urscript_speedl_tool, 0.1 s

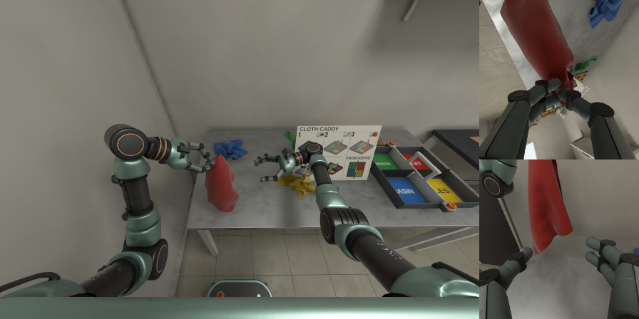R 91 555 422, -95 27 -18, -18 0 98, 74, tips 0 -46 145, 12 45 147, -12 45 147. L -100 398 343, 62 70 36, -8 -41 91, 0, tips 0 6 145, 12 -6 148, -12 -6 146. Base. Head 0 49. Camera 1550, 0 75 66, 100 0 0

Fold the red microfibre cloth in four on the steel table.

speedl(in_tool([0.000, 0.000, 0.000, 0.00, 0.00, 0.00]), a=5) # right
rq_move(104) # right
set_thumb([0.000, 0.000, 0.000]) # right
set_index([0.000, 0.000, 0.000]) # right
set_middle([0.000, 0.000, 0.000]) # right
speedl(in_tool([0.000, 0.000, 0.000, 0.00, 0.00, 0.00]), a=5) # left
rq_move(255) # left
set_thumb([0.000, 0.000, 0.000]) # left
set_index([0.000, 0.000, 0.000]) # left
set_middle([0.000, 0.000, 0.000]) # left
set_base([0.000, 0.000, 0.00])
set_head([0.00, 0.00])
